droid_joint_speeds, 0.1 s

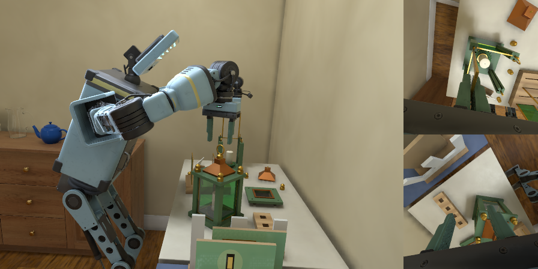R joints 129 61 -80 92 100 -115 145, 476 -399 389, 0 0 -100, -93 36 -1, 56. L joints 128 47 -98 58 -83 99 10, 594 450 313, 1 0 -100, -1 -100 0, 4. Torso joints 448. Base. Camera 439 -1313 622, -2 97 -24, 100 4 5

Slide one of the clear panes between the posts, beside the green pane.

[0.00, 0.00, 0.00, 0.00, 0.00, 0.00, 0.00, 0.49, -0.26, 0.11, -0.01, 0.21, -0.05, -0.28, 0.09, 1.00, 0.000, 0.000, 0.000, 0.00]
